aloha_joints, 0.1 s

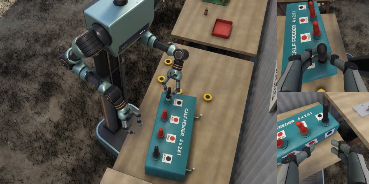R joints -45 0 132 -1 -47 91, 330 -240 231, 64 -1 -77, -2 -100 0, 42, tips 0 -31 146, 12 29 147, -12 29 147. L joints -24 -7 120 32 -87 10, 318 73 221, 15 -61 -78, -98 -22 -1, 17, tips 0 17 145, 12 -17 147, -12 -18 147. Torso joints 917. Base. Camera 902 -812 1685, -40 43 -81, 75 66 -3
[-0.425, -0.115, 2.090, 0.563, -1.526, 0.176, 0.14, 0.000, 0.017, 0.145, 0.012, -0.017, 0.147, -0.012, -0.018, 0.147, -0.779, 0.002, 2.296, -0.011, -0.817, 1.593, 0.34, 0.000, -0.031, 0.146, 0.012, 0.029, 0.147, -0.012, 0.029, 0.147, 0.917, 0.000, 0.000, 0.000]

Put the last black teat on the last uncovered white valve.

[-0.436, -0.089, 2.081, 0.605, -1.497, 0.172, 0.02, 0.000, 0.011, 0.144, 0.012, -0.014, 0.145, -0.012, -0.014, 0.146, -0.780, -0.001, 2.297, -0.012, -0.817, 1.590, 0.34, 0.000, -0.031, 0.146, 0.012, 0.029, 0.146, -0.012, 0.029, 0.147, 0.917, 0.000, 0.000, 0.000]
